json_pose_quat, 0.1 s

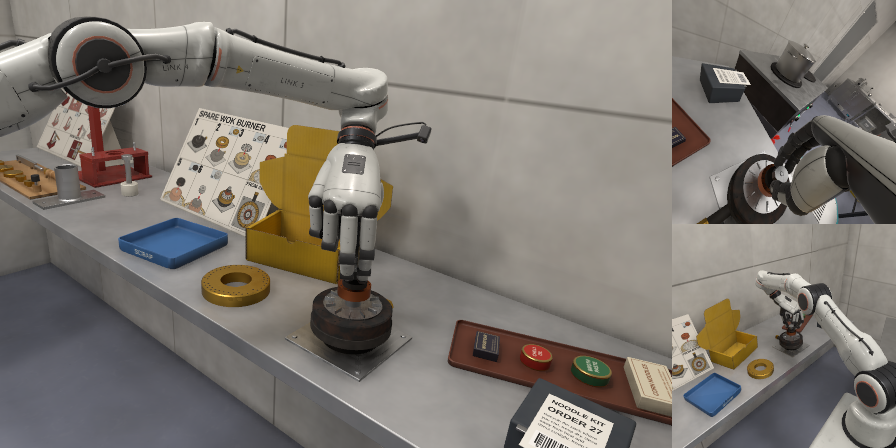R 624 -379 943, 1 0 -100, -90 -43 0, 21, tips 22 46 176, 34 88 178, 9 89 177, -14 57 90, -30 56 81. Camera -5 -717 1285, 80 49 -36, 54 -84 7
{"arm": {"position": [0.624, -0.379, 0.943], "rotation": [0.000, 0.846, -0.533, 0.004], "gripper": 0.021, "thumb": [0.022, 0.046, 0.176], "index": [0.034, 0.088, 0.178], "middle": [0.009, 0.089, 0.177], "ring": [-0.014, 0.057, 0.090], "little": [-0.030, 0.056, 0.081]}}

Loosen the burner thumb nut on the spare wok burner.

{"arm": {"position": [0.623, -0.378, 0.944], "rotation": [0.000, 0.905, -0.425, 0.003], "gripper": 0.006, "thumb": [0.023, 0.056, 0.173], "index": [0.033, 0.084, 0.177], "middle": [0.008, 0.085, 0.175], "ring": [-0.014, 0.057, 0.086], "little": [-0.029, 0.057, 0.078]}}
